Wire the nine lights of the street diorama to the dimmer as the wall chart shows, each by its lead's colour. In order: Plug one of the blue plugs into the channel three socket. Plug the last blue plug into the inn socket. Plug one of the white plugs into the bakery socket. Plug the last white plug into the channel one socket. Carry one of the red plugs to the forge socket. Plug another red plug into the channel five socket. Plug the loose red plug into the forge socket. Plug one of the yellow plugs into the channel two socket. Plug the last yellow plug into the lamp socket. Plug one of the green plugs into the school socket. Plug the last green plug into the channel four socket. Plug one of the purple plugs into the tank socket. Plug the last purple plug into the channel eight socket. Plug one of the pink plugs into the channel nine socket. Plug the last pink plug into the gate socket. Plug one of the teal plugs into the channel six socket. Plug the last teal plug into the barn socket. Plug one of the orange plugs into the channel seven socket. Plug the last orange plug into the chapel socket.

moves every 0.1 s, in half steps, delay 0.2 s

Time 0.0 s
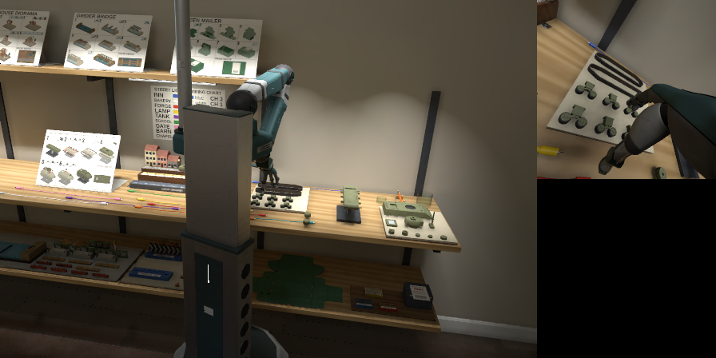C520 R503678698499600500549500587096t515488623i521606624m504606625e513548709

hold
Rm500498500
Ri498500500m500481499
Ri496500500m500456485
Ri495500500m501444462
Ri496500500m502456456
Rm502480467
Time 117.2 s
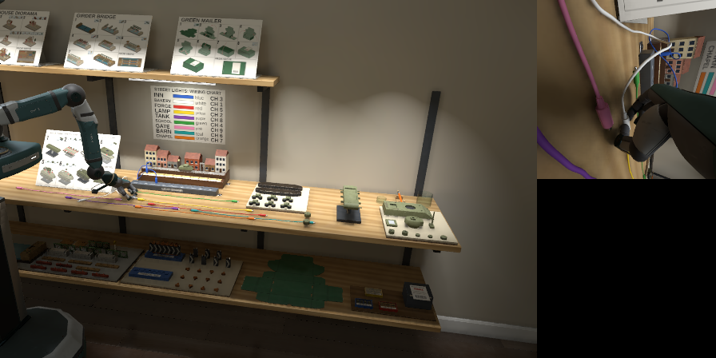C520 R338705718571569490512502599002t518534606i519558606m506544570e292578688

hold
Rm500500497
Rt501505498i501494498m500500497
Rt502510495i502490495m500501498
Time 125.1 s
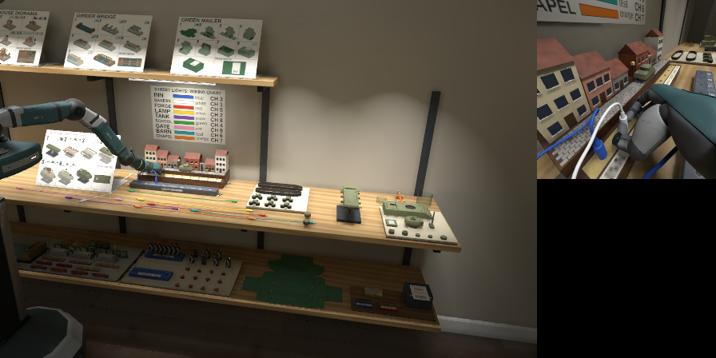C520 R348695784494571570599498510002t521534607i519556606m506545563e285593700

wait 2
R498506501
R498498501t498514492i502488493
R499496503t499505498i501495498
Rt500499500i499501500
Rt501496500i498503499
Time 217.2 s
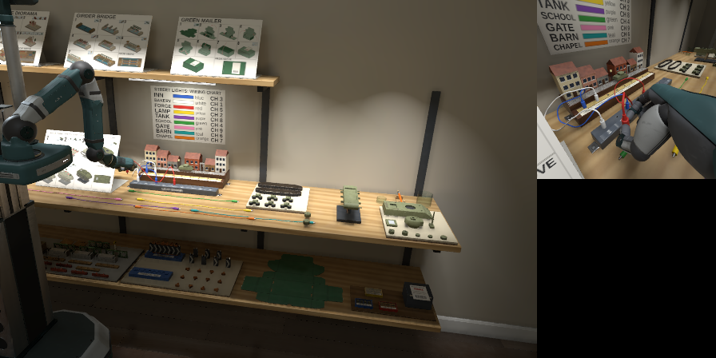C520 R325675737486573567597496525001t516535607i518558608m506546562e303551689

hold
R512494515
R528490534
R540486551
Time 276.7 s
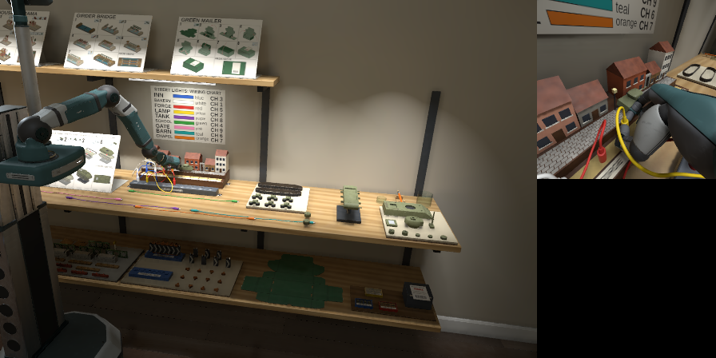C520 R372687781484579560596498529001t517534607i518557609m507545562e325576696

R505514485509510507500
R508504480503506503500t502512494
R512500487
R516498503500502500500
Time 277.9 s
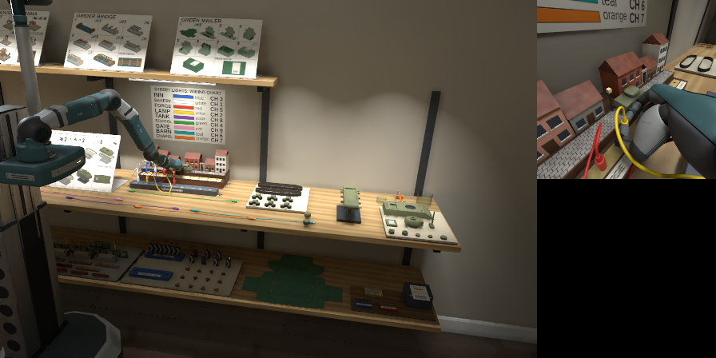C520 R372689782483574565597502523001t517534607i518557609m507545562e325580697

R480500492
R491500482500500500500
R502500478500502500500
R510500481500502500500
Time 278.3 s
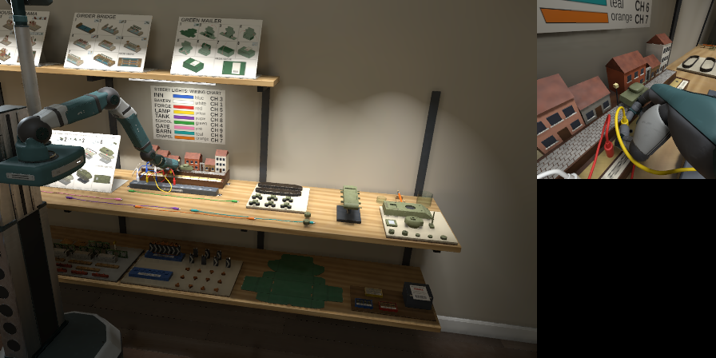C520 R369689780483574565597501524001t517534607i518557609m507545562e324578697

R517500487500504500500
R519498495
R510498509
R499500520500498500500
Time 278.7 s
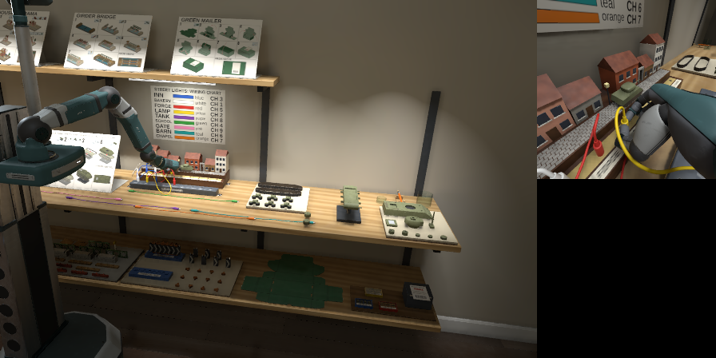C520 R372689778485574565598501522001t517534607i518557609m507545562e326578696

R497500516
R500500504
hold
hold
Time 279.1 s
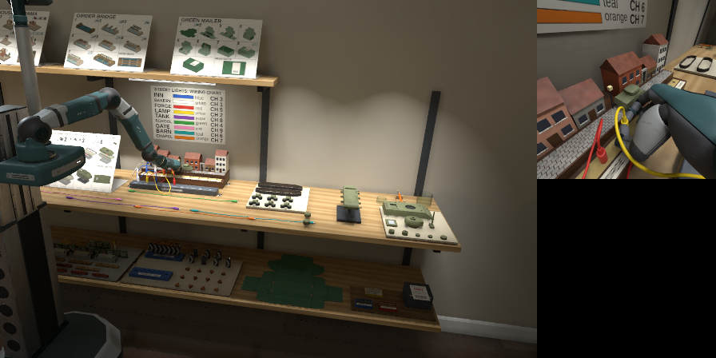C520 R372689781484574565597501523001t517534607i518557609m507545562e325579697

R498498501499498498500
R498496501496496495500t502511494i502489494
R497496499495494493500i502490494
R497498499495494493500t501510495
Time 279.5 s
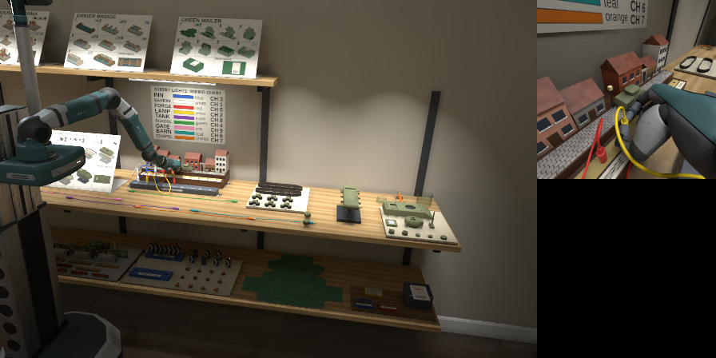C520 R372689781484575564597500525001t517534607i518557609m507545562e325579697

hold
R500498500
hold
hold
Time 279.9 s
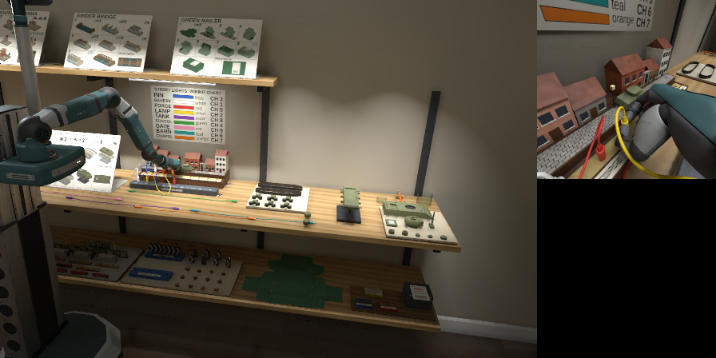C520 R372689780485577562596497527001t517534607i519557609m507545562e325578697

R500504500
R500508500
R500508500
R500508500
hold
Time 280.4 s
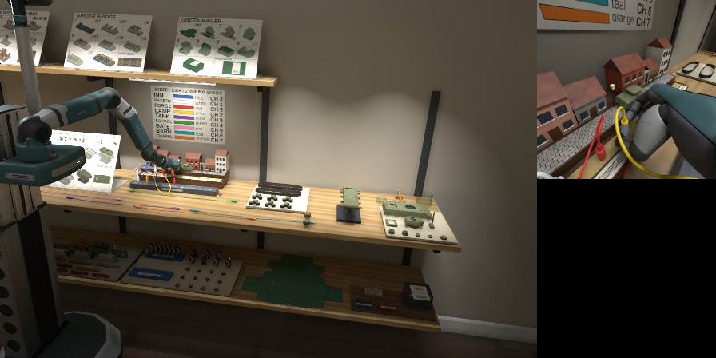C520 R372690780485577562596497527001t517534607i519557609m507545562e325579697

hold
hold
Rt502514492i503486491m500500501
R501504497t503519488i504482487
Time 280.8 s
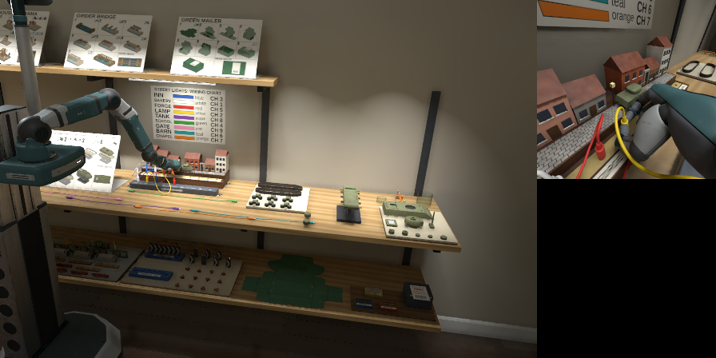C520 R372690780485577562596497527001t517534607i519557609m507545562e325580697

R501506497t503520488
R499508498
R499510498
R499512498
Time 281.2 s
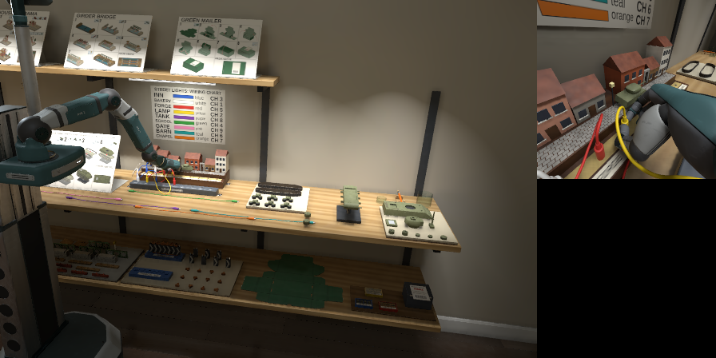C520 R372690780485577562596497527001t518534607i518557609m507545563e325580697

R499514498
R500514500
R500516500
R499516498
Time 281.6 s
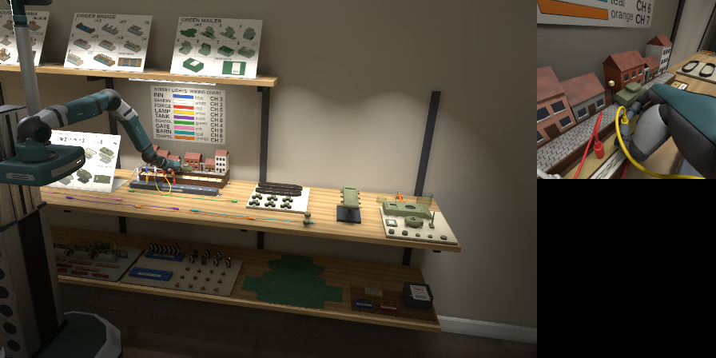C520 R372691780485577562596497527001t518534607i519556608m507545563e326581697

R499518498
R499520498
R499520498
R500518500
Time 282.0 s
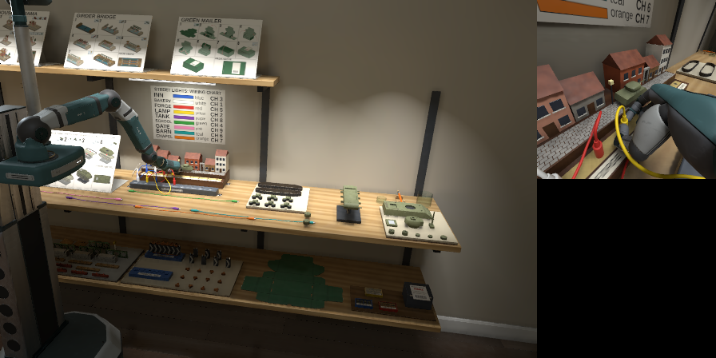C520 R372692780485577562596497527001t519534607i519556608m507545563e326582697

hold
hold
R498506501
R498498501i504482488
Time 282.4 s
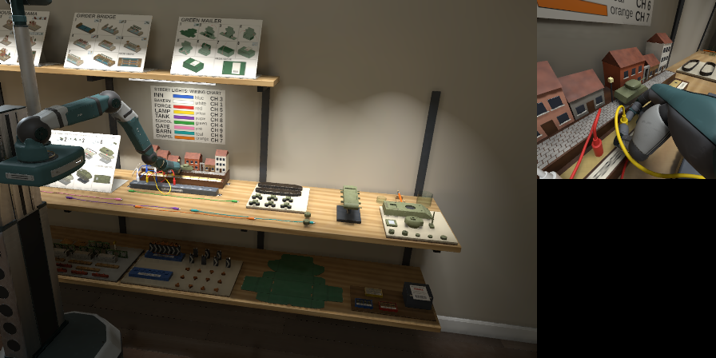C520 R372693780485577562596497527001t519534607i519556608m507545563e326582697

R498496501t501514492i503488492m500499502
Rt500503498i501500497m500500506
Rt499495500i499508499m500498508
Rt499493501i499510499m500498506
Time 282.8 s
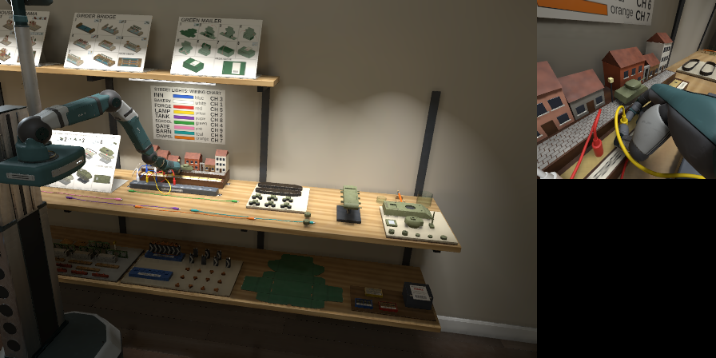C520 R372693780485577562596497527001t518534607i518556608m507544564e326581697

Rt499491502i499510501m500499504
Rt499496500i499504501m500501504
Rt500499499
R501498497i500499500
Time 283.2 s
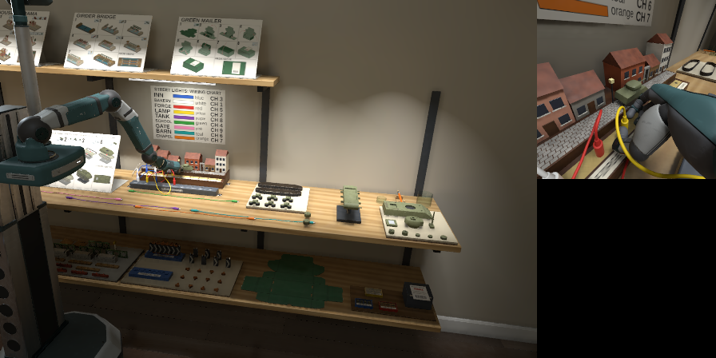C520 R372692780485577562596497527012t517527608i517567608m507543572e326581697

R503490486500502500500t500501499
R507480474500504500500
R506456476
R503432484500502500500
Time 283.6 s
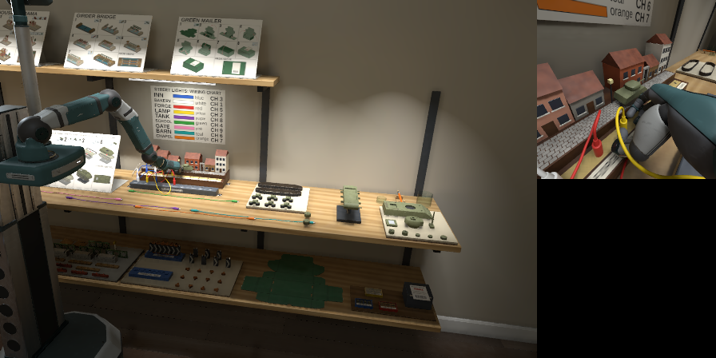C520 R373691778485577562596497526012t517528606i517566608m507544574e326578696

R498406490
R493394486
R476400464
R459416441500500500500
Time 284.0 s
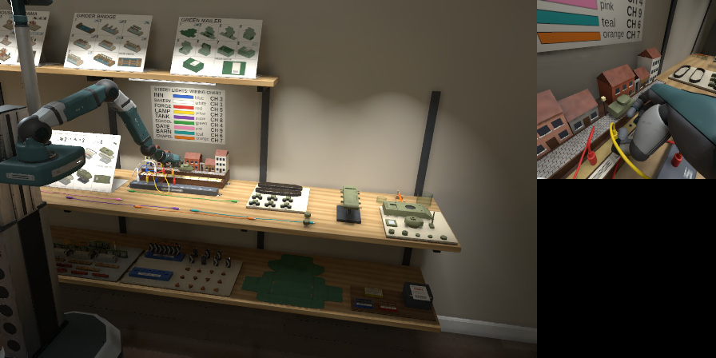C520 R373675775486577563597497525012t517528606i517566608m507544574e323562691

R450442429
R453464430
R459480443
R469486456
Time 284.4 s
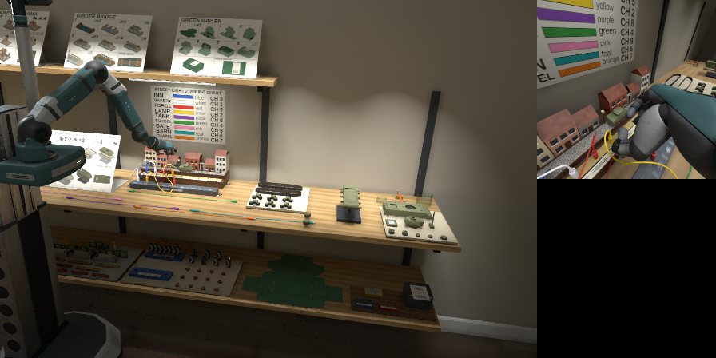C520 R365659762487577563597497524012t517528606i517566608m507544574e317545682

R480494475
R493498492
R498502501501500502500
hold
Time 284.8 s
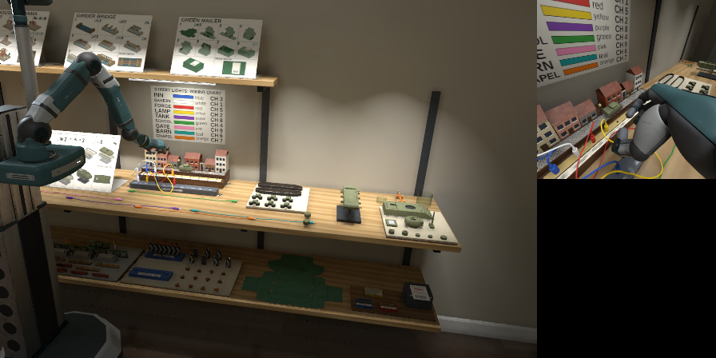C520 R360657754487577562597497524012t517528606i517566608m507544574e315541679

R500500500500500500500
B501500500
B510500500
B525500500
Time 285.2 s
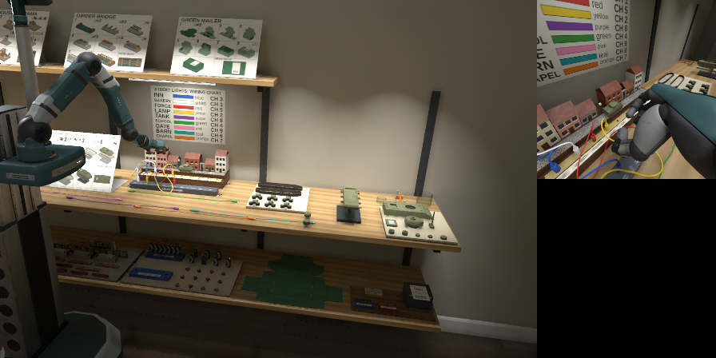C520 R360657754487577563597497524012t517528606i517566608m507544574e315541679

B538500500
B543500499
B538500499
B525500500
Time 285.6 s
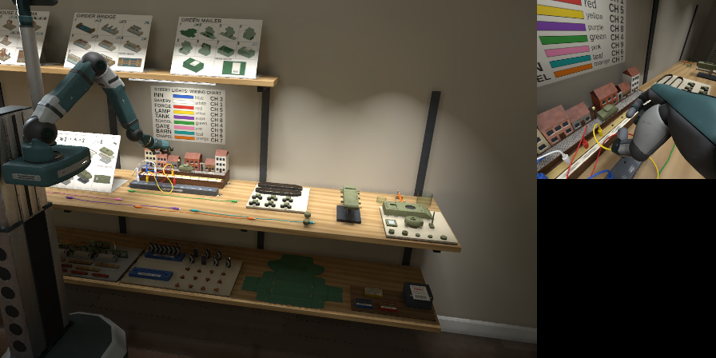C520 R374657752487577563597497524012t517528606i517566608m507544574e329541677

hold
hold
R496498500
hold
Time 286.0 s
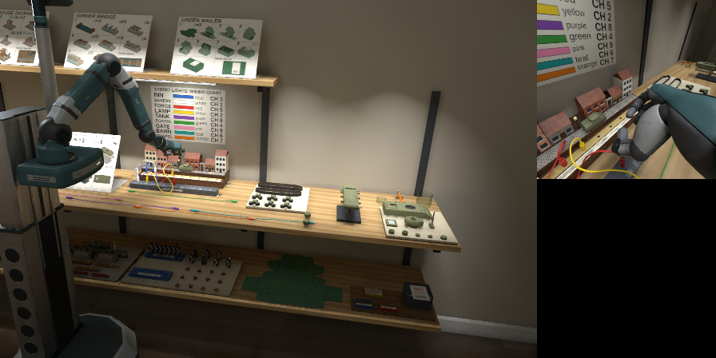C520 R380657751487577563597497524012t517528606i517566608m507544574e335541676

hold
R520506497493498494500
R540512494487494488500
R562520490482492485500
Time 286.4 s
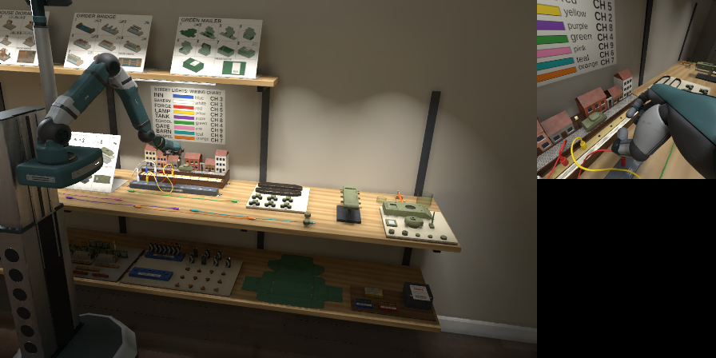C520 R381657751488578561597496525012t517528606i517566608m507544574e336542676

R580524485478490481500
R592530478473488478500
R602534471468486478500
R608534464468484478500
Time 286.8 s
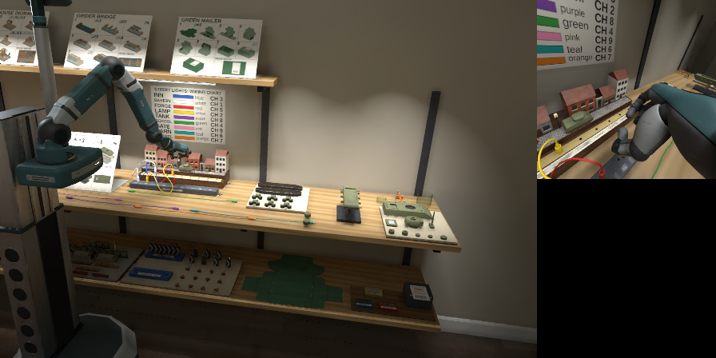C520 R395662748494587549594489532012t517528606i517566608m507544574e343547676

R611534459466484478500
R609536453466482478500
R605536450467482480500
R603536445468482482500
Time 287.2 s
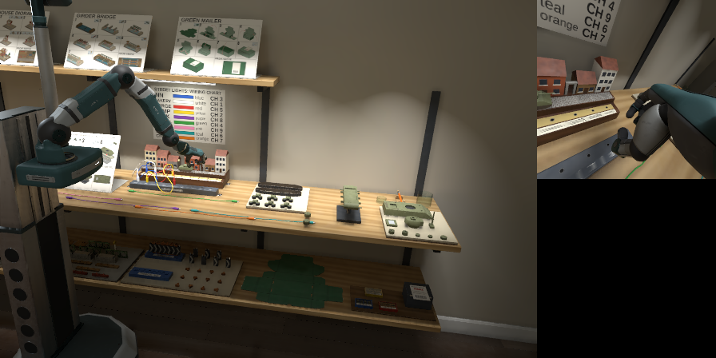C520 R420671739505597524586484548012t517528606i517566608m507544574e353556674

R602536441468482484500
R598536438469482486500
R595538435469482486500
R590540432470480488500
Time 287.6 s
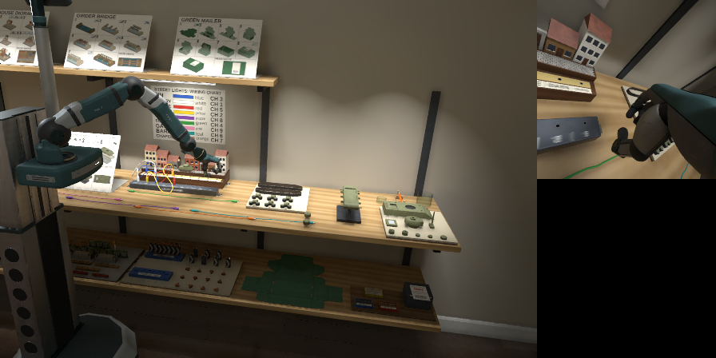C520 R439678728513599504578487561012t517528606i517566608m507544574e363567670

R583542435471482490500
R568546443478484491500
R550548456483490494500
R527546475490494497500
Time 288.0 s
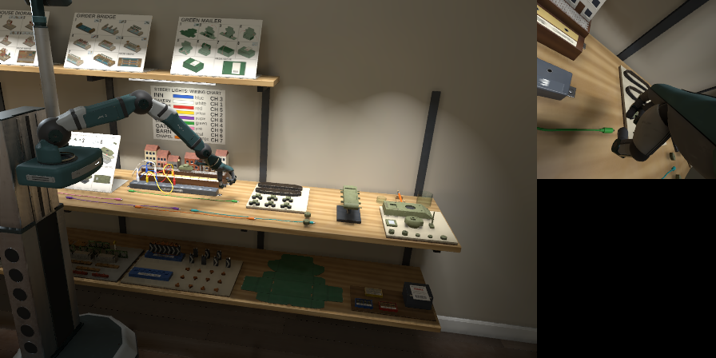C520 R458687714521596485568496573012t517528606i517566608m507544574e371581666

R509542490
R501526497
hold
hold
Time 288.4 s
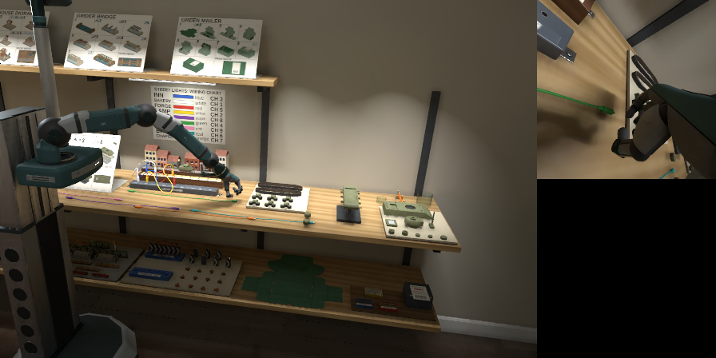C520 R463696710523595480565500576012t517528606i517566608m507544574e373590665

hold
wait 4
R501500502
hold
hold
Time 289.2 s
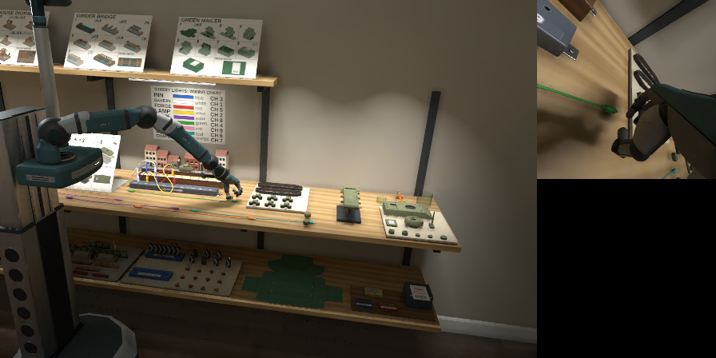C520 R463697710524595480565500576012t517528606i517566608m507544574e374590665

hold
R497502503497492493500
R497504510493486488500
R497506514490478480500
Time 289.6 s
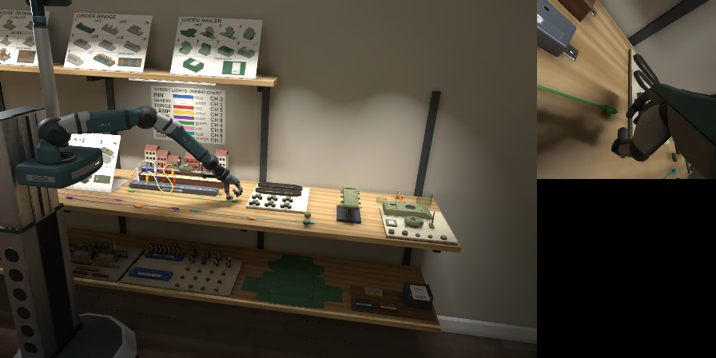C520 R463697710528594480562499578012t517528606i517566608m507544574e373590665

R497508516486472475500
R497510520483468470500
R496514523482468468500
R494522519485472471500
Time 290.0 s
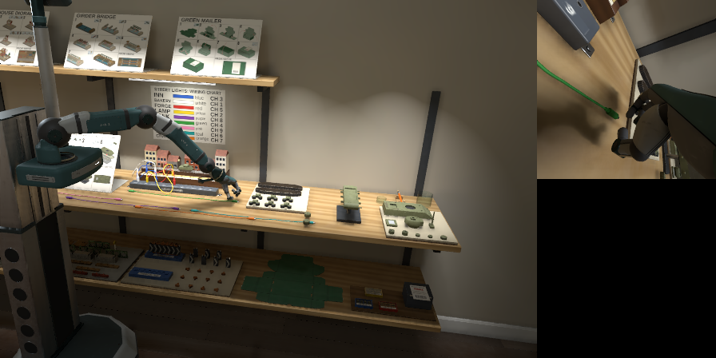C520 R463698714546586478547497588012t517528606i517566608m507544574e372591667

R497530514488480479500t500504500i500496500
R498532507493488488500t500502499i500498499m500500499
R499528503t500504500i500496500m499500500
R500516500i501495500
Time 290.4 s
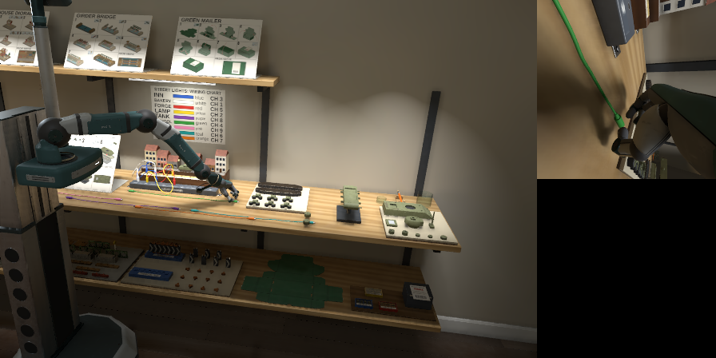C520 R463703717562575479532500595009t517530606i518564608m507544574e372597669

R500504500
Rt501502500i501495500
Rt500502500i500495500
Rt500503500i500495500
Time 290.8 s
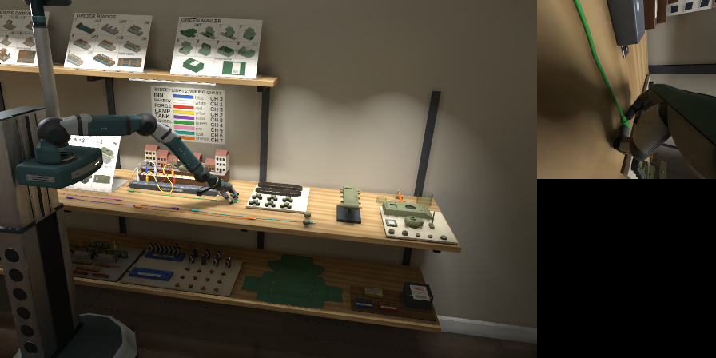C520 R463705717563575479532499595004t517533606i518560608m506544574e372599669

Rt500498500i500495500
Rt500500499i500499499
Rt501502498i501497498m501500498
Rt501506497i501496497m501500497
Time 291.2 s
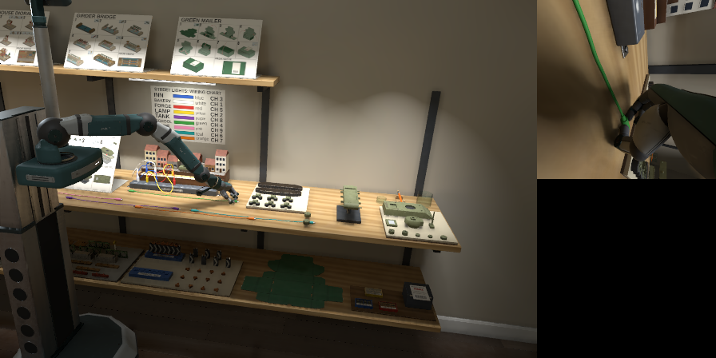C520 R463704717563575480532499595003t517532606i518558608m506544574e372599669

R499506496499498496500t501505498
R497506497490486480500i501495498m500500497
R497506499482476464500m500500497
R497506499485482471500t500504499m500500497
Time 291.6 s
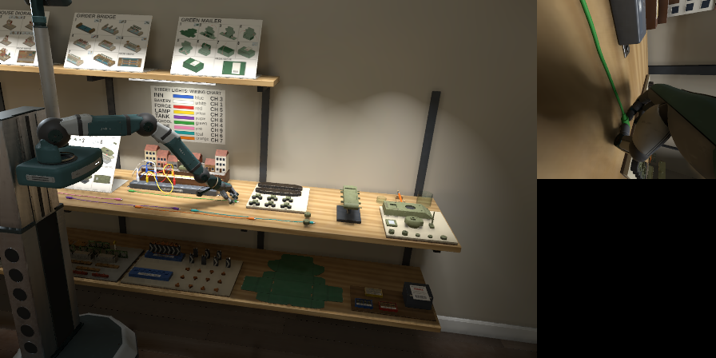C520 R464704717572567481526500597001t518534605i519558607m507544570e372599669

Rm500500497
Rm500500497
hold
Rt500506498i501493497m500500497
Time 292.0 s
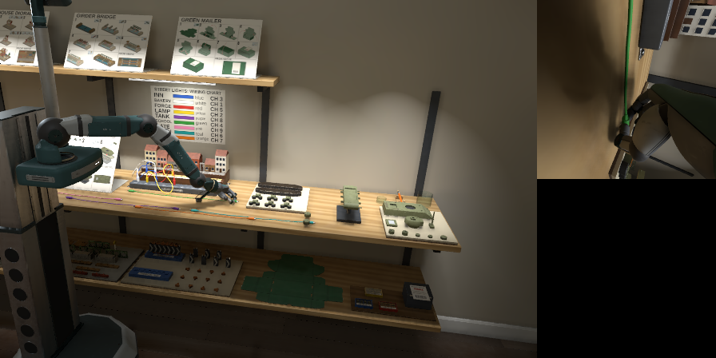C520 R464704717578559482520503598001t518534606i519558607m507544566e371600670

Rt500508497i501491496m500500497
R499502498t501509496
R501490497i502490495m500501498
R500472496501502502500
R503448490508506504500t500507497i501493496
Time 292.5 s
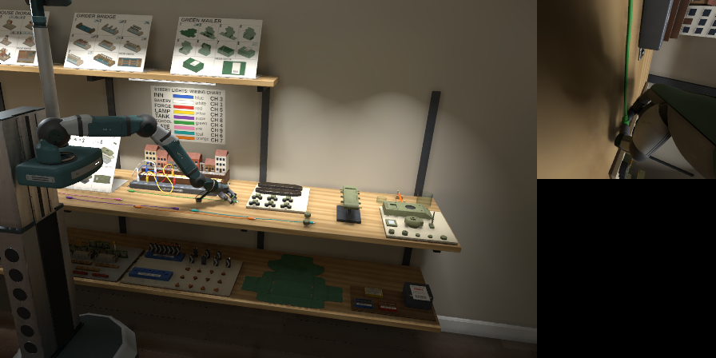C520 R464704717578560482520503598001t518535606i518558608m507544564e371600670

R508432482514514510500t500504498i501495498
R518432468525524516500
R524436455536534523500
R525440448543540524500
